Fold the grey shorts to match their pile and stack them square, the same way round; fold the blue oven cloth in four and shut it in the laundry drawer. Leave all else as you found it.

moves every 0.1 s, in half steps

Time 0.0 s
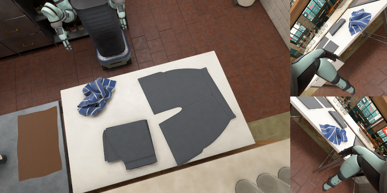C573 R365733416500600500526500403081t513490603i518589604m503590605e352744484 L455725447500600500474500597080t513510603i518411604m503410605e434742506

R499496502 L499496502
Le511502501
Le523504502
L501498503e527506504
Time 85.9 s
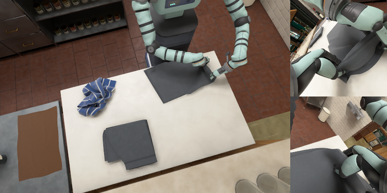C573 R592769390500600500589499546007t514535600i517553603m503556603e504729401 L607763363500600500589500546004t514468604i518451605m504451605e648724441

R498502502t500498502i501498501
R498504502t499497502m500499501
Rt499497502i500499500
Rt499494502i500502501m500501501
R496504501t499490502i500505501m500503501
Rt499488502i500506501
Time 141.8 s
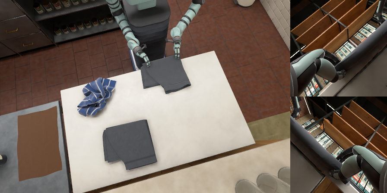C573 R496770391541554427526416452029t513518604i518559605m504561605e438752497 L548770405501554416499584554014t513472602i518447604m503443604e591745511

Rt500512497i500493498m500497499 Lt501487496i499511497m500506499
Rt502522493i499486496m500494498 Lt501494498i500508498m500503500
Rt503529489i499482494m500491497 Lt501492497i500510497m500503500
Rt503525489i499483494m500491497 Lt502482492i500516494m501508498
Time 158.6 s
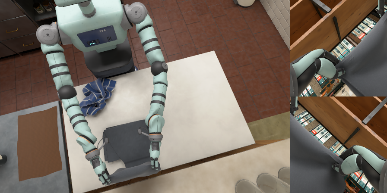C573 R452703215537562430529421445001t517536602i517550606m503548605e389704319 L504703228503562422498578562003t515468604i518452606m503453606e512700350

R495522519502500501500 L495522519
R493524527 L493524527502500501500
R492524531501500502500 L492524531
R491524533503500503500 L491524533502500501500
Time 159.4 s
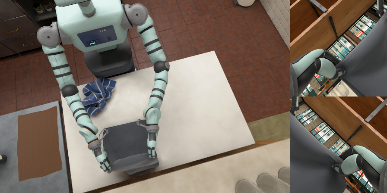C573 R449716227535566433531425442001t517536602i517550606m503548605e383720326 L500716240504566425497575566003t515468604i518453606m503453606e516714359

R489528534503500503500 L491526535504500501500i497524488
R490528537506500502500 L490528537506500502500
R490528537506500502500 L490528537506502500500
R491530535505500504500 L491528535506502500500t503469483m501513493
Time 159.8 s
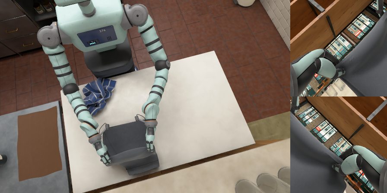C573 R446723234534569436532428439001t517536602i517550606m503548605e381728332 L498723248503569428497572569003t515468604i518453606m504453606e518721365

R491530533503500503500e481520516 L491530533e507518521
R491528533503500503500e476516512 L491530533504500501500
R491528533506500502500e481518516 L491528533506500500500
R490528530506500502500 L489528532506500500500
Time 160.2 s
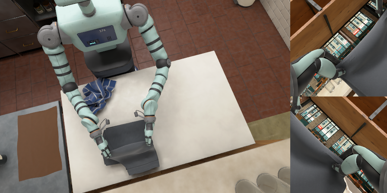C573 R445731241532572438533431436001t517536603i517550606m503548605e376733336 L497731255503572431497570572002t515468604i519453606m508453606e520725371

R492526531 L492526531504500499500
R492524529503500503500 L492524529504500501500
R493524527503500503500 L493524527504500501500
R493524527504500501500 L493522525504500499500
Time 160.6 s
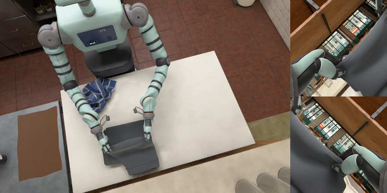C573 R443736246531574440534432435001t517536603i517550606m503548605e374738341 L495736260503574432497568574002t515468604i519453606m508453606e520730376

R493522525504500501500e483510510 L491520525504500499500
R494518523503500503500e477504502 L492520523
R492518521e484504506 L494518521502500501500
R493516519502500501500e491506510 L495516519504500501500
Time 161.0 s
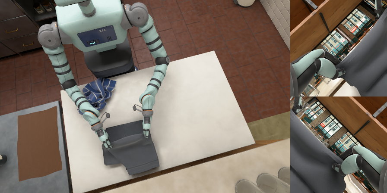C573 R442742252530575442535434433001t517536603i517550606m503548605e370740344 L494742265503575434497566575002t515468604i519453606m508453606e519733380

R495512517504500501500e495506511 L495512517
R497506512 L497506512
hold
hold
hold
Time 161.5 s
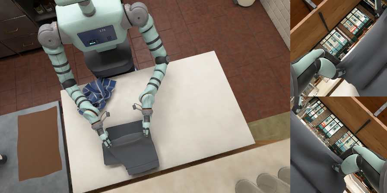C573 R441744253529577443535436432001t517536603i517550606m503548605e370741346 L493744267502576435497565576002t515468604i519453606m508453606e519734382

hold
hold
R500496500 L499496502
L500496500
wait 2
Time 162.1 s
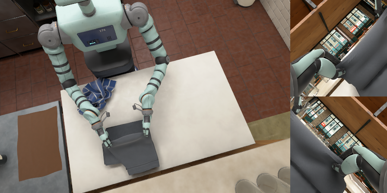C573 R442744253529577443535436432001t517536603i517550606m503548605e370741346 L493744267502576435497565576002t515468604i519453606m508453606e519734381

hold
R496504507 L498504508502500499500
R495510511 L495510511
R494514515 L494514515
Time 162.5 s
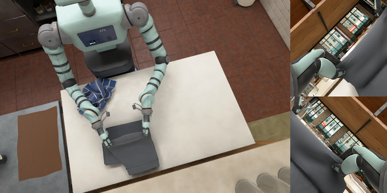C573 R441745254529577443535436432001t517536603i517550606m503548605e369741347 L493745268503577436497564577002t515468604i519453606m508453606e519735382

R491516516 L493516517
R491518518502498501500 L493518519502500501500
R492520521 L492520521
R490520522 L490520522
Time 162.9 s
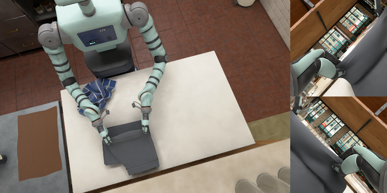C573 R440750258530577444536436432001t517536603i517550606m503548605e367744350 L492750272503577437497563577002t515468604i519453606m508453606e518738386

R489520524 L489518524502502499500
R491518525502500501500 L491518526
R491518525 L491518526502500501500
R489516526502500501500 L491518526
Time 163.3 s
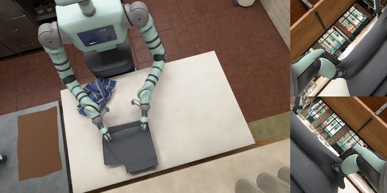C573 R437755263529578445536437431001t517535603i517550606m503548605e366746356 L489755277502578438497562578002t515469604i519453606m508453606e516741391

R489516526 L491516525502500501500
R489514524 L491512525
R492510523502500501500 L492512523502500499500
R492510521 L492510521m496512494e501504513
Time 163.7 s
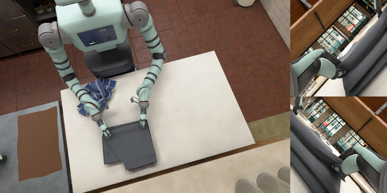C573 R436758268529578445536438431001t517535603i517550606m504548605e364748361 L488758282503579439497561579003t515469604i519453606m508453606e515743395

R493508517 L493508519e503504511
hold
L498502506502500501500i497524487
Lt503467482
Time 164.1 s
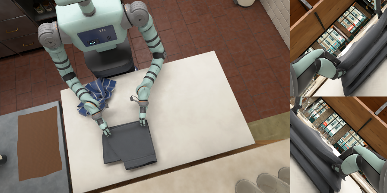C573 R435759270529578445536438431002t517535603i517550606m504548605e363749363 L487759284502579439497561579003t515469604i518453606m502454605e515744397

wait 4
Li497525487
R499498504
R498494508501502502500 L498498506
R497490510t501527485 L498496508t503468483i497524488
R498490508t499519491i500483492m500494497 L498494508t501476489i498517492m502507496
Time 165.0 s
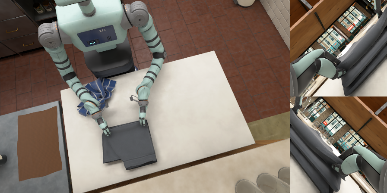C573 R435759271528579445536439430002t517535603i517550606m504548605e363750363 L487759284502579439497561579003t515469604i518453606m502454606e516744397

R498490506t497503498i500494497m500499499 L498494506t499491497i499506497m502501498
R498490506t496488501i500506499m500508500 L498492506t498506500i499493499m501492500
R498490506t496492502i500501500m500503501 L498490506t498501500i498498499m500498500
R498490508t496487501i500507500m500508500 L498490508t498507500i499494499m500494500
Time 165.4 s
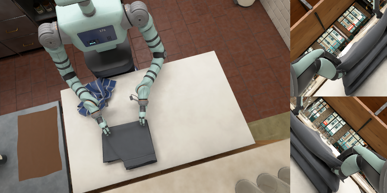C573 R435757272528579446536439430013t514527604i517553605m503553605e363750364 L487758285502579439497561579011t514473605i518449605m503448606e516744398

R497490512i500503500m500503500 L497490512t498503500i499497500m500497500
R495492517t499491500i500508500m500508500 L495492517t498509499i499491499m500491499
R492492523t500499500i500502500m500502500 L496492524t499503500i500498500m500497500
R482492526501500502500t501496500i500506500m500506500 L500492531502500501500t500506500i501494500m500494500
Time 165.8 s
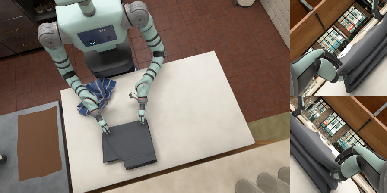C573 R434756275528579446536439430029t512518605i517559605m503559605e362750366 L486756289502579439497561579024t512479604i517442605m503442605e516745400

R473490532505500504500t501499500i500503500m500503500 L507490541504500499500t501503500i501497500m500498500
R464480540509500505500t501493500i500508500m500508500 L512480553508500500500t501508500i500492500m500492500
R457466544512500508500t500498500i500502500m500502500 L513466559514500502500t501502500i500498500m500498500
R451448549518500509500t500493500i500506500m500506500e463492500 L516448564520498501500t500506500i500494500m500494500e541478517
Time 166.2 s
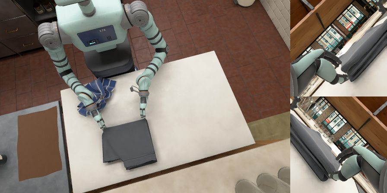C573 R426752283525583451539445426039t513514605i518565605m503565605e355751370 L488752300502583445497555583035t513485604i518437605m503436605e521744407

R450432553524500511500t500498500i500502500m500502500e472490488 L518432571527500501500t500502500i500498500m500498500
R448422554525500513500t500493500i500507500m500507500 L517422573531500500500t500508500i500492500m500493500
R449420550527500516500t500492500i500508500m500508500 L516420569531500500500t500511500i500490500m500490500
R457426544525500515500 L515426560527500501500
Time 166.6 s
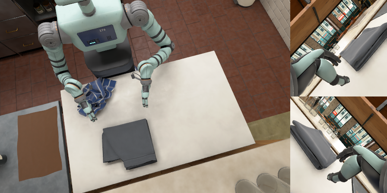C573 R415737295517593467543463418051t513508605i518571605m503571605e352749367 L492737316501593463496537593049t512491605i518430605m503430605e530738407

R466440534520500512500t500495500i500504500 L512440547523500500500
R480466519 L507464527
R494488507 L502486509504500499500
hold
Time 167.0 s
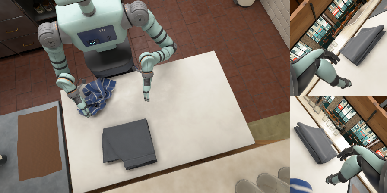C573 R410729300513596475545472415060t513503605i518575605m503575605e356748362 L494730322501596472496528596060t512497604i518425605m503425605e532736404

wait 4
L498498501
hold
hold
hold
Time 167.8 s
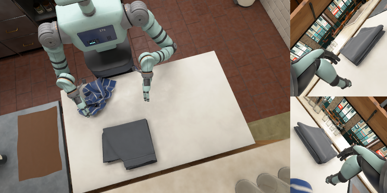C573 R410729300512596475544472415060t512503605i518575605m503575605e356748362 L494730322502596473496527596060t512497604i518425605m503425605e532736404

B497498500
B488494500
R496496505500500500500 B476490499
B465485499
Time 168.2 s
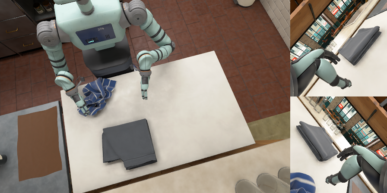C573 R407730303512596476545473415060t512503605i518575605m503575605e352748367 L491731325501596473496527596060t512497604i518425605m503425605e528736408

B455480499
R492494508 B448477499
L496496501 B445476499
B444475499
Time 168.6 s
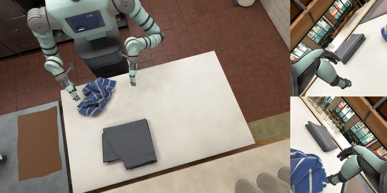C573 R389729326512596475544472415060t512503605i518575605m503575605e338748385 L472729348502596472497528596060t512497604i518425605m503425605e513736426

B444476498
B448478498
B456480499
B465484500
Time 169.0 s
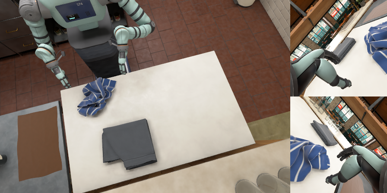C573 R373729345512596475544472414060t512503605i518575605m503575605e322748404 L457729366502596472497528596060t512497604i518425605m503425605e498736445

B475489500
B487495500
hold
hold
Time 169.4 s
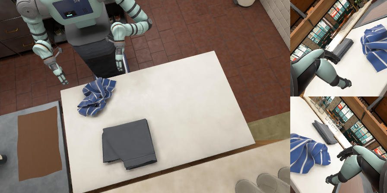C573 R371729349512596475544472414060t512503605i518575605m503575605e318748410 L455730370501596472497528596060t512497604i518425605m503425605e493736451

hold
hold
hold
hold
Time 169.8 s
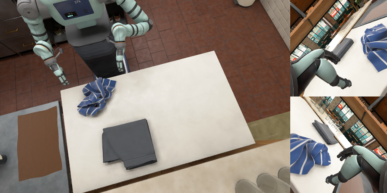C573 R371729348512596475544473414060t512503605i518575605m503575605e318748410 L455730370501596473497527596060t512497604i518425605m503425605e494736451

hold
hold
R492502492496492499500t500501500 L493508496502500501500t500502500i500497500m500497500
R483504485495484497500t501500500 L483516495506498500500
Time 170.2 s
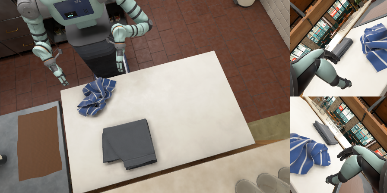C573 R370730347513596474547471417060t513503605i518575605m503575605e316747411 L454731369501597474497526596062t512498604i518423605m503423605e493736450

R478506482493480494500t500504500i500497500m500498500 L477520494508498500500t500505500i500495500m500495500
R475510477491476494500t500502500i500499500m500499500 L475524491508500500500t500502500i500498500m500498500
R476514475492474492500t500504500i500498500m500498500 L473528491508498502500t500506500i500494500m500494500
R477516471490472491500t500501500 L473532491508498500500t500502500i500498500m500498500
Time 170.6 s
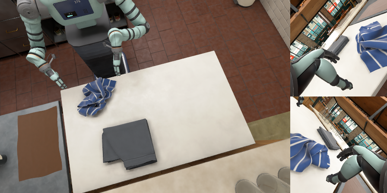C573 R365733341523593473560464429055t513506605i518573605m503574605e305745413 L448738367501598480495520598073t512503605i518418605m503418605e489738447

R480518468490470491500t500504500i500497500 L473534491508500500500t500506500i500496501m500493500
R482522466490470489500t500499500i500501500 L475534491508498500500t500502500i500498500m500497500
R486526467491468487500t500499500i500499500m500499500 L475536491508498502500t501505499i500494499m500494500
R490528466490468489500t500499500m501500500e493492488 L475536493508500502500t501502499i500497499m500498499
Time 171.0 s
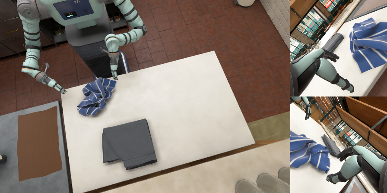C573 R362739333537589474572454447054t513506605i518572605m503573605e298742414 L443746365501599487494513599080t513508604i518413605m503413606e484741445

R495528465490468489500t500501500m500499500e504492476 L477538494506500500500t500504499i500496499m500496500
R501530465493466488500i500499500m500498500e511492468 L479538494506500500500
R505532466493468488500t500504500i500498500 L482536497506500502500
R507534467495468488500t500501500i500499500m500498500 L482536497504500501500
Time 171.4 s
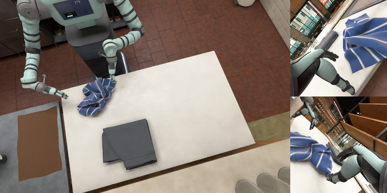C573 R363746325551584480578445469050t513508605i518571605m503571605e300741407 L438755363501600492494509599080t512511603i518410604m503410605e480742444

R511536468495470488500t500504500i500497500 L484534498504500501500
R513536468495472488500t499500500i500499500 L488530499504500501500
R513536473496474491500t499500500 L490528499
R513534474498478491500t500499500m500499500 L490526499502500501500
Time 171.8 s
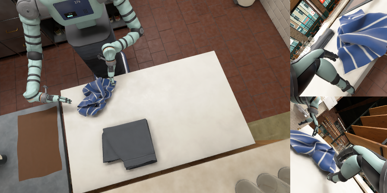C573 R365754319561578489577438486048t512509605i518569605m503570605e308737396 L435762363501600494494506600080t512511603i518410604m503410605e478744444

R514530477498480493500 L494522500
R513526483500482494500 L495516503
R508514492 L497510503
hold
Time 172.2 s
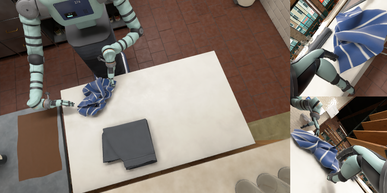C573 R368760315566575496575434495048t513509605i518569605m503570605e315732386 L434766363500600495494505600080t512511603i518410604m503410605e477744445

R499496502499500502500
hold
L499496502
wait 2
R501498502
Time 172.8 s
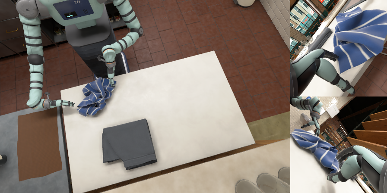C573 R368759315566575497575434496048t513509605i518569605m503570605e315732386 L434766363500600495494505600080t512511603i518410604m503410605e477744445

L501496502
hold
L501498502
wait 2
R505500503499502498500t500502500i500499500m500499500
R511502505500506494500t500507500i500496500m500497500
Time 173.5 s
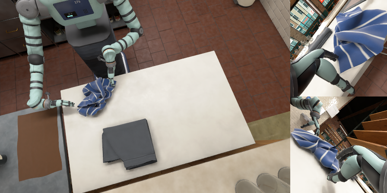C573 R368760315566575496575434495048t513509605i518569605m503570605e315732387 L434766363500600495494505600080t512511603i518410604m503410605e477744445

R515504504500506494500t500501500i500499500m500499500
R520504503498506493500t500508499i500494499m500496499
R522506504498506493500t500501500i500498500m500498500
R522506504500506494500t500505500i500497500
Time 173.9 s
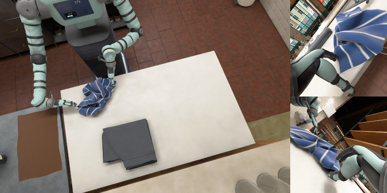C573 R372762315570571492571430492037t513515604i517564605m503566605e318735389 L434766363500600495494505600080t512511603i518410604m503410605e477744445

R524506504499504496500t501510499i500494500m500496500
R526506503t500501500i500499500m500499500
R526506503t500497500m500499500
R526506503
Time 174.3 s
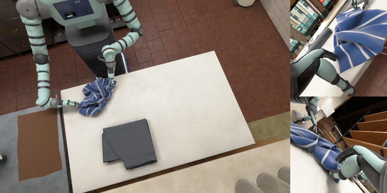C573 R378764316571570491569428491033t513518604i517562605m503564605e321736389 L434766363500600495494505600080t512511603i518410604m503410605e477744445

R524502502
R522498502
R520496501
R516496500
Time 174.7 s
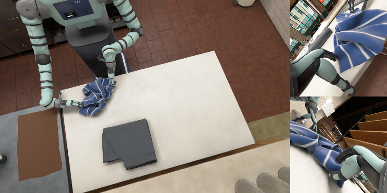C573 R382765315571570491569428491036t513515604i517563605m503564605e324736389 L434766363500600495494505600080t512511603i518410604m503410605e477744445

hold
hold
hold
R499496504500500494500t500499500i500501500
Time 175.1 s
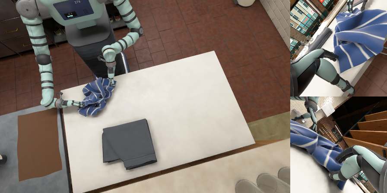C573 R384764315571570491569428491036t513515604i517563605m503564605e325736388 L434766363500600495494505600080t512511603i518410604m503410605e477744445

R497496503499500487500t500498500i500503500m500502500
R495498503499498487500
R495496503497498487500t500498500m500502500
R498496501499498489500
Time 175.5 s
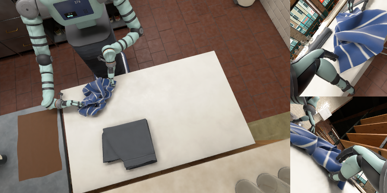C573 R383764315577564491563423492040t513514604i518566605m503566605e326735387 L434766363500600495494505600080t512511603i518410604m503410605e477744445

R499496502500498494500
R506496502499500496500t500499500
R508496502
R506496502500500500500
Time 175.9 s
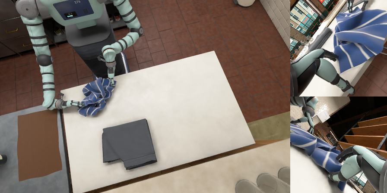C573 R384764315580559491559420493041t513512604i518566605m503566605e328734386 L434766363500600495494505600080t512511603i518410604m503410605e477744445

hold
hold
hold
R501494502
R501490502
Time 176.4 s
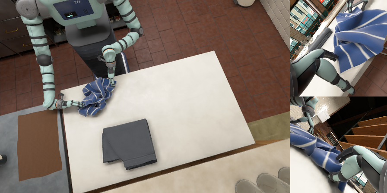C573 R385764315580560491559420493041t513512604i518566605m503566605e328734386 L434766363500600495494505600080t512511603i518410604m503410605e477744445

R501488502
R499486502
R501484502
R502482501t500501500
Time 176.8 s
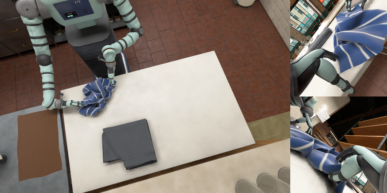C573 R385762315580560491559420493041t513512604i518566605m503566605e327735387 L434766363500600495494505600080t512511603i518410604m503410605e477744445

R502482501m500499500
R502484501m500500501
R504486501t500505500i500497500m500499500
R504488501t500502500i500498500m500498500
